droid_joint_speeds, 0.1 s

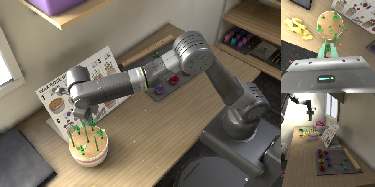R joints -58 48 49 0 83 27, 453 510 1109, 0 -1 -100, 53 -85 1, 15. Torso joints 525. Base. Camera -121 824 1988, 45 -47 -76, -72 -69 0

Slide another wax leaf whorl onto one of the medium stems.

[-0.04, 0.14, 0.02, 0.00, -0.16, 0.04, 0.88, 0.000, 0.000, 0.000, 0.00]
